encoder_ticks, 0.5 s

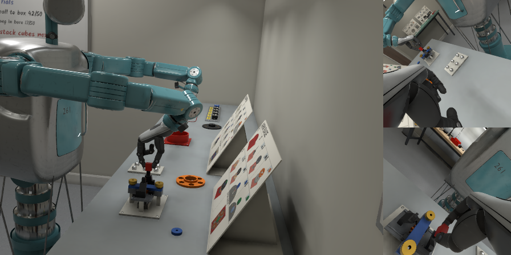R joints 98 17 -103 73 124 -101 -124, 440 -113 127, -1 -2 -100, -100 2 1, 5, tips 15 33 124, 16 62 125, 7 45 63. L joints 89 65 -84 72 124 -89 -95, 469 397 146, 0 0 -100, 18 98 0, 20, tips 17 -22 106, 17 -72 107, 6 -43 74. Torso joints 283. Base. Camera 669 -1210 533, -9 97 -24, 99 11 7
3168,2246,882,2879,3464,904,640,5,15,33,124,16,62,125,7,45,63,3059,2788,1095,2866,3458,1031,970,20,17,-22,106,17,-72,107,6,-43,74,283,0,0,2048

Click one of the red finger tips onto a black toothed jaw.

3152,2243,879,2873,3452,913,633,0,17,55,115,19,38,116,7,44,63,3059,2787,1094,2865,3458,1031,970,20,17,-22,106,16,-72,107,6,-43,74,283,0,0,2048
